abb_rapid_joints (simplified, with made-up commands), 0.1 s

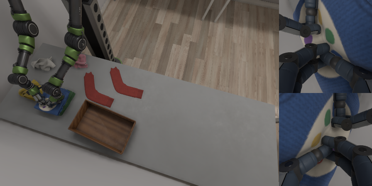R joints -10 26 54 7 -72 -40, 686 -37 863, 51 57 -64, 43 48 76, 0, tips 0 2 141, 12 3 145, -12 3 145. L joints -12 27 53 6 -72 -38, 687 20 864, 51 -57 -65, -43 48 -76, 0, tips 0 0 142, 12 -2 144, -12 0 145. Torso joints 737. Base. Camera 740 733 1835, -33 -9 -94, -28 96 1
T_ROB_R: MoveAbsJ [-9.8,25.9,54.1,6.5,-72.3,-39.6], v10, fine, tool0;
T_ROB_R: g_MoveTo 0.0;
T_ROB_R: Set_thumb [0.0,1.9,141.3];
T_ROB_R: Set_index [11.5,2.7,144.9];
T_ROB_R: Set_middle [-11.5,2.6,144.8];
T_ROB_L: MoveAbsJ [-11.7,26.8,52.8,6.1,-71.9,-38.0], v10, fine, tool0;
T_ROB_L: g_MoveTo 0.0;
T_ROB_L: Set_thumb [0.0,0.0,141.5];
T_ROB_L: Set_index [11.5,-2.3,144.3];
T_ROB_L: Set_middle [-11.5,0.1,144.9];
Set_torso [737.5];
Set_base [0.0,0.0,0.0];

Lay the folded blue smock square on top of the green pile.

T_ROB_R: MoveAbsJ [-9.8,24.4,59.8,6.4,-76.4,-39.1], v300, fine, tool0;
T_ROB_R: g_MoveTo 18.7;
T_ROB_R: Set_thumb [0.0,-22.1,145.3];
T_ROB_R: Set_index [11.5,17.1,145.9];
T_ROB_R: Set_middle [-11.5,18.6,145.8];
T_ROB_L: MoveAbsJ [-11.6,25.2,58.4,6.2,-75.6,-37.7], v300, fine, tool0;
T_ROB_L: g_MoveTo 19.8;
T_ROB_L: Set_thumb [0.0,20.0,145.5];
T_ROB_L: Set_index [11.5,-18.3,146.3];
T_ROB_L: Set_middle [-11.5,-22.9,146.9];
